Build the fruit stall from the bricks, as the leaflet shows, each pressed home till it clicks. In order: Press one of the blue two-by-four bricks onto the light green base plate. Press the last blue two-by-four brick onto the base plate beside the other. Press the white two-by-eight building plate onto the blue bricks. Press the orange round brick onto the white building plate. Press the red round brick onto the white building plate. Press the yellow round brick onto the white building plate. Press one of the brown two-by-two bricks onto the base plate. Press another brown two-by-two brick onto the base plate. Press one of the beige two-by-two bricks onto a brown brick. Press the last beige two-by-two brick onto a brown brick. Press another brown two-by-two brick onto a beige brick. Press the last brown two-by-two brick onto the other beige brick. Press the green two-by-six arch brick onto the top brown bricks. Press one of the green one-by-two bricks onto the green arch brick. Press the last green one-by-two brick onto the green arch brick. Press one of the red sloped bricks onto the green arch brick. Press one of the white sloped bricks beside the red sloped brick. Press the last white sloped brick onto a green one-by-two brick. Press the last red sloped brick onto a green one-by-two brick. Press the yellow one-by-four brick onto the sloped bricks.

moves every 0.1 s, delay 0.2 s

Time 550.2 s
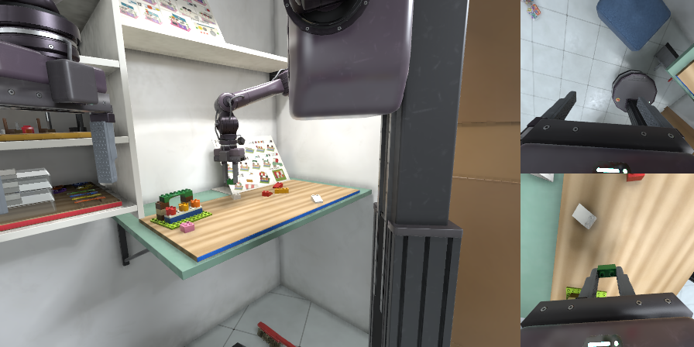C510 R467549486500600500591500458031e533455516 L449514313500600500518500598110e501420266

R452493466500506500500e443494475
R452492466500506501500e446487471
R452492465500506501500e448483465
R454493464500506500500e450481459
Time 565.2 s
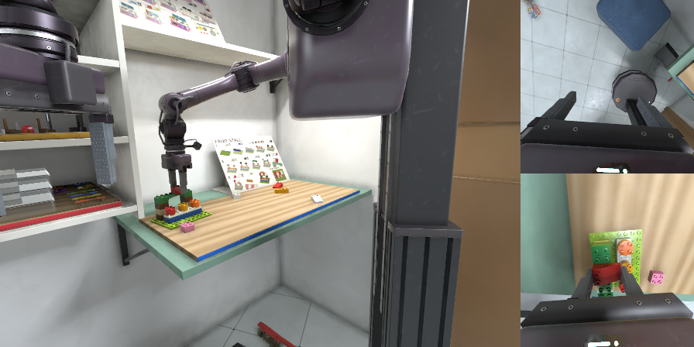C510 R428551463499600500579500438052e489452493 L449514312500600500518500598110e501420266

R501484500
R503473501500501500505
R516474508500503500500e512482511
R532483516500505500500e523482520
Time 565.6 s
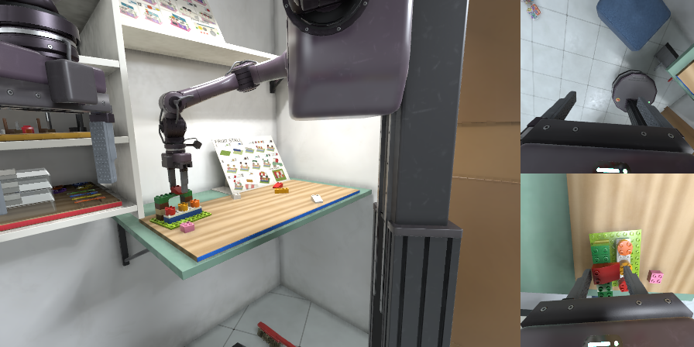C510 R428547463499600500579501438062e491450495 L449514312500600500518500598110e501420265

R546495522500508500500e535492528
R555505524500510500500e543502530
R558508524499510500500
R558509523499510499500
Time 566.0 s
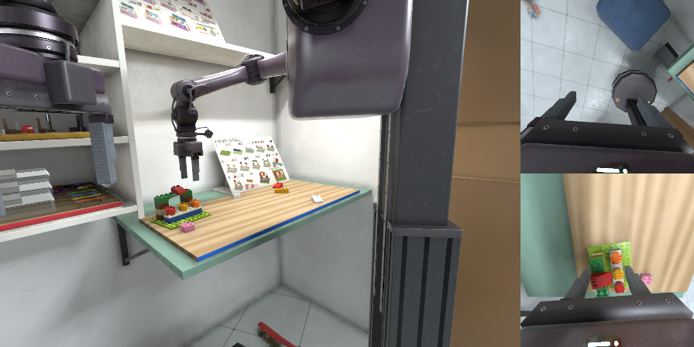C510 R440541469499600500574501432062e501445503 L449514312500600500518500598110e501420265

R558510521500510499500
R559510519500510499500
R559509517500510500500
R559509516500510500500
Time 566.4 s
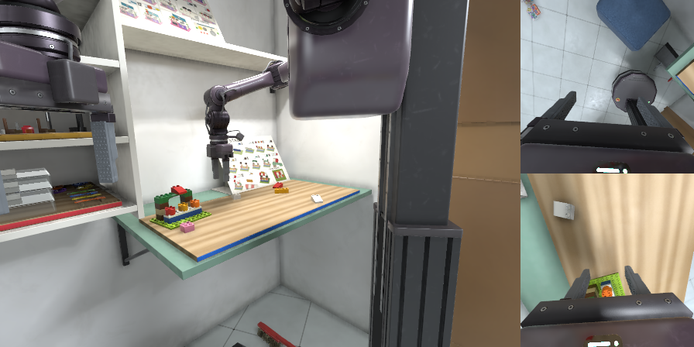C510 R466545479499600500562500422062e525448514 L449514313500600500518500598110e501420265

R560509515500510499500
R558508513500510499500
R555508511500510500500e563504485
R553508509500509500500e560503479
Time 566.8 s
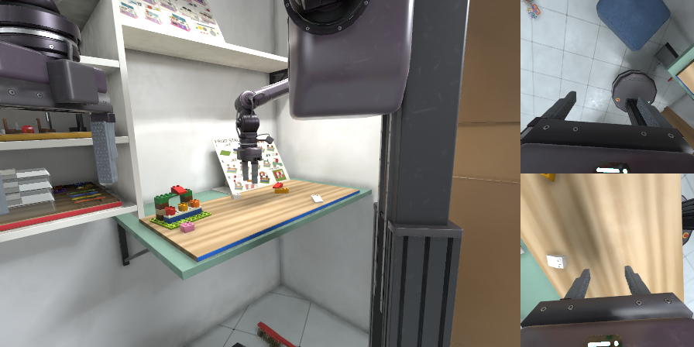C510 R492549486499600500549500413062e554452516 L449514313500600500518500598110e501420266

R551507507500508500500e557500474
R550507506500508500500e553495470
R549507505500508500500e547491467
R547507504500508499500e541490465 Le499499501
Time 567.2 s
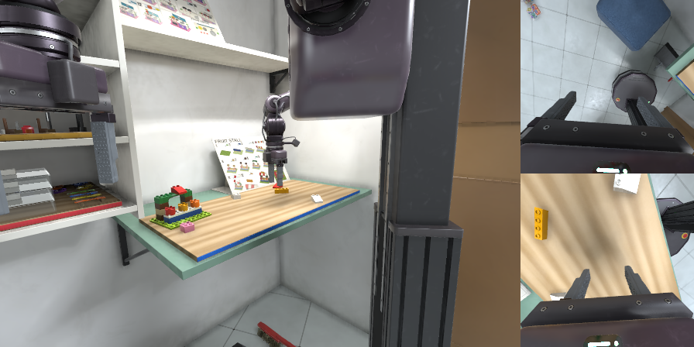C510 R516553490499600499536500407062e582453506 L449514313500600500518500598110e501420266

R546506503500508499500e535488465
R545507502500507500500e524473471
R542510502500507500500e512468481
R537511501500506500500e503470490
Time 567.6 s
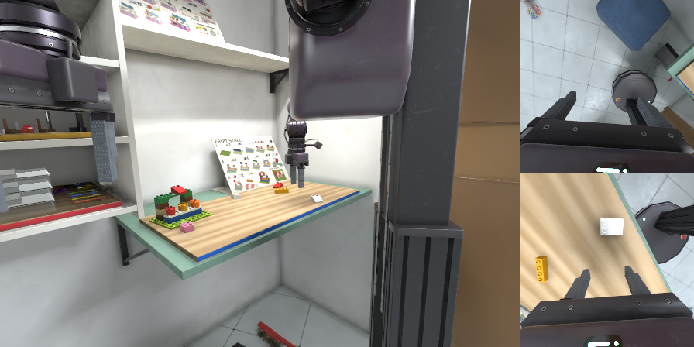C510 R539557492500600499523499403062e603444488 L449514313500600500518500598110e501420266

R526513501500504500500e495480501
R514514500e491490509
R506509500500501500500e493496508
hold
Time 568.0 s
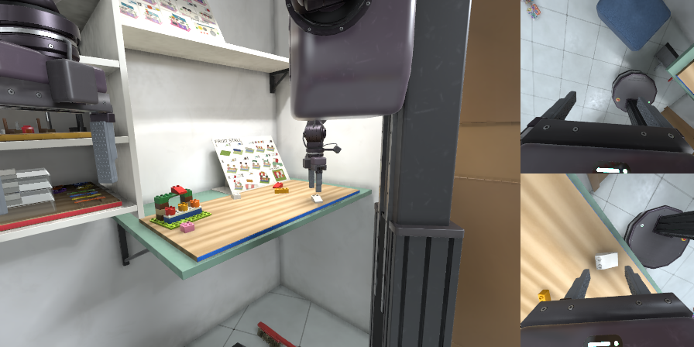C510 R552561492500600499516499401062e603436486 L449514312500600500518500598110e501420266

hold
hold
hold
hold
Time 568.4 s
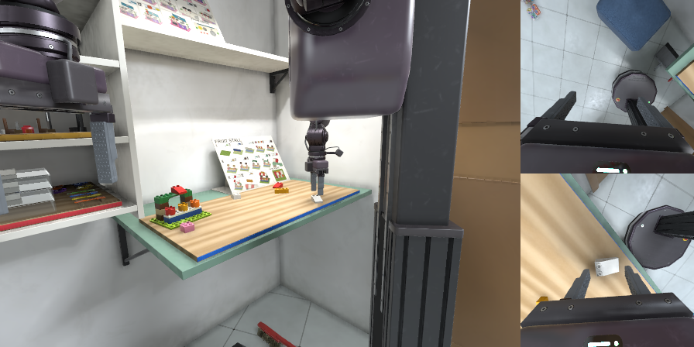C510 R554563492500600499515499401062e601435488 L449514313500600500518500598110e501420266

R500500499
hold
hold
hold
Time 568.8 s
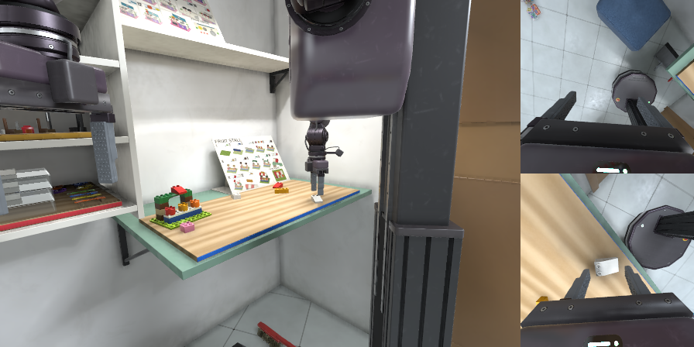C510 R554563492500600499515500401062e601435488 L449514313500600500518500598110e501420266

R501509500e492502510
R501518500501499500500e483504520
R500518500e486506517
R500513501
